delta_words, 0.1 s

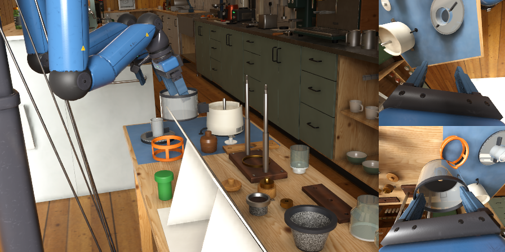R -47 305 1283, 32 94 14, -40 0 92, 85. L -160 319 1610, 29 94 17, -92 22 34, 67. Base. Camera 524, -2 30 95, 100 5 0

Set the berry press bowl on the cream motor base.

R right 25 up 9 away 43 cw 1 open 5 L right 0 B500500500
